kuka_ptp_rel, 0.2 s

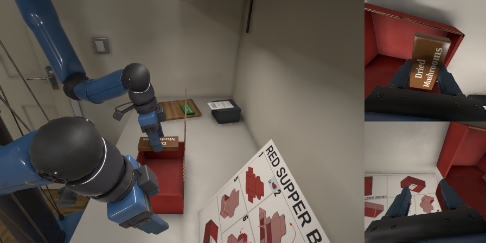R joints 16 17 101 24 -103 -29, 578 -265 172, 33 32 -89, -40 90 17, 64. L joints -28 18 96 -7 -104 32, 527 11 127, 21 3 -98, -12 99 1, 56. Torso joints 803. Base. Camera 657 -509 518, -9 86 -51, 100 10 -1

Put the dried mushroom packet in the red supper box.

L: PTP_REL {A1 -0.67, A2 0.30, A3 -2.63, A4 0.22, A5 2.82, A6 -0.87}
L: GRIP(54.8)
